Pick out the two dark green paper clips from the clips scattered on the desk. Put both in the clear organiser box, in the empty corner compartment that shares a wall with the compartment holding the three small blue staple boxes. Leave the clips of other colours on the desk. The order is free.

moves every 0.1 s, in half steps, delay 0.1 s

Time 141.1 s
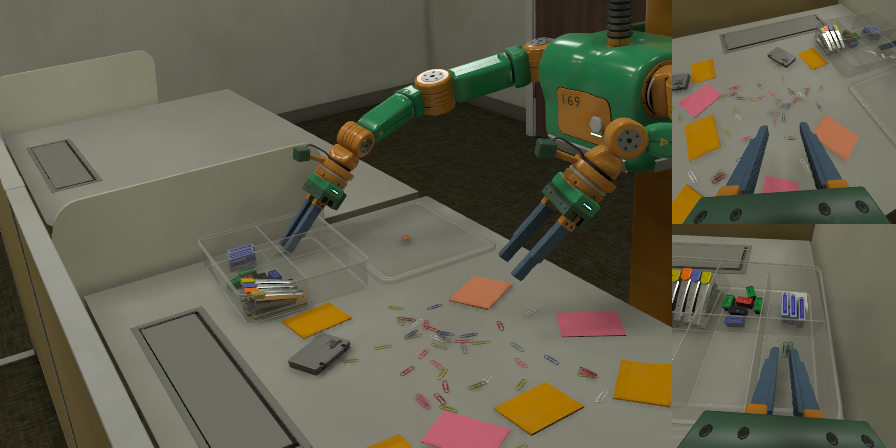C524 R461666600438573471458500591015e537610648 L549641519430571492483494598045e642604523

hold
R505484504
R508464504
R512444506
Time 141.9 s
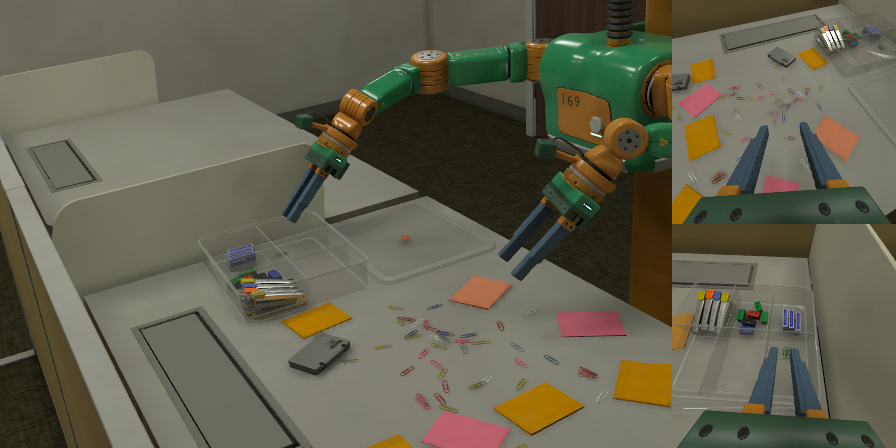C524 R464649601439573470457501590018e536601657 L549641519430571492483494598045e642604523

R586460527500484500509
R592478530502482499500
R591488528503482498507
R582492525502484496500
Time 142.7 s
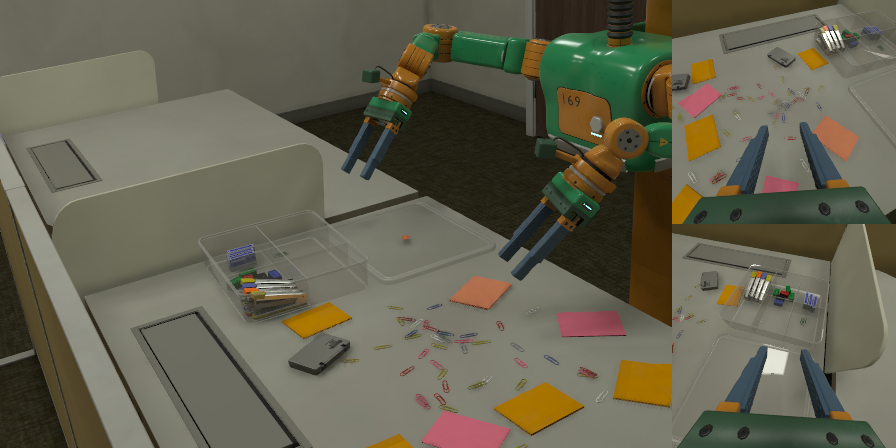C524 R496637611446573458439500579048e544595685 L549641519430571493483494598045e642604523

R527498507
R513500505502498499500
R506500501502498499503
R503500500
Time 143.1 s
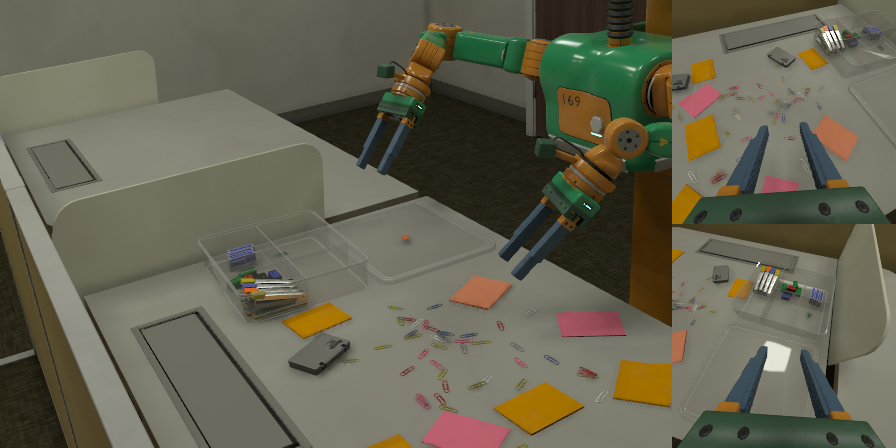C524 R502636613448574457436500577048e546595688 L549641519430571492483494598045e642604523

hold
hold
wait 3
R500500500
hold
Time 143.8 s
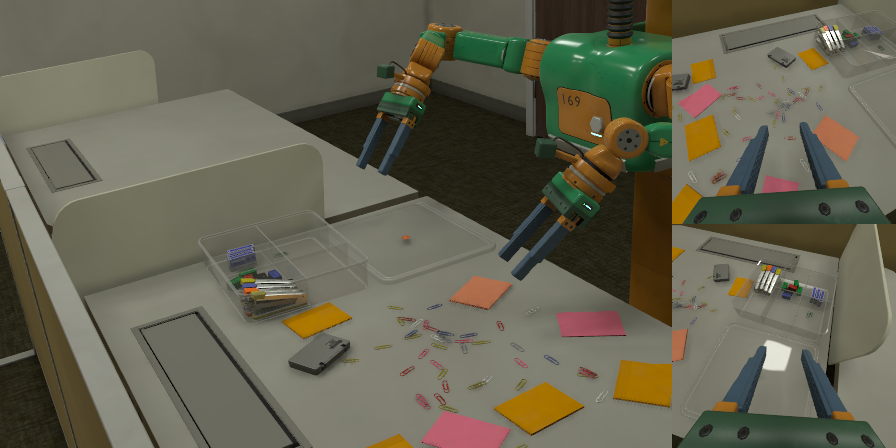C524 R502636612449574456435500576051e546595688 L549641519430571492483494598045e642604523

R500500500
hold
hold
hold
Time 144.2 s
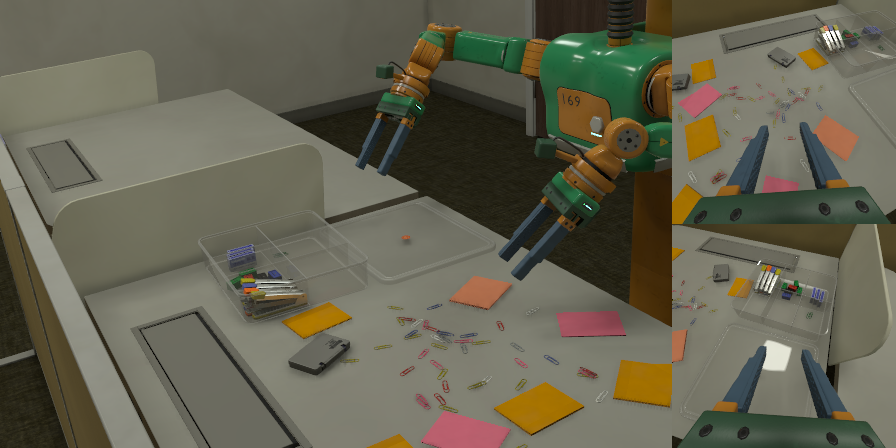C524 R502636612449574456435500576051e545595688 L549641519430571492483494598045e642604523

hold
hold
hold
hold
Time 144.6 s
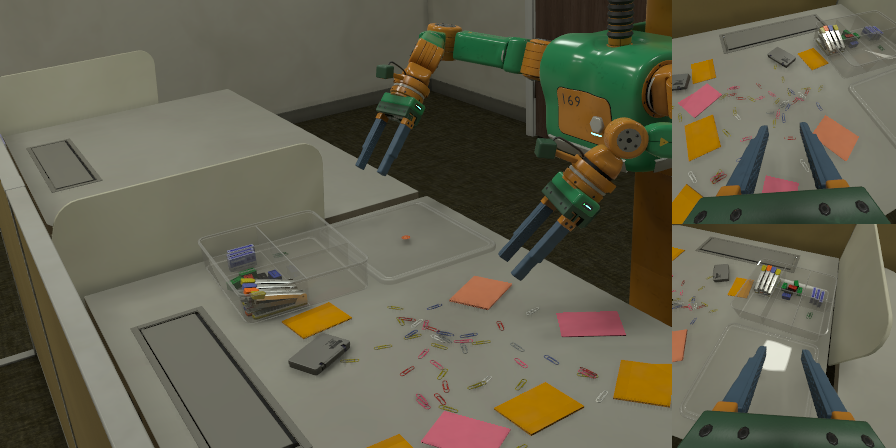C524 R502636612449574456435500576051e545595688 L549641519430571492483494598045e642604523

done
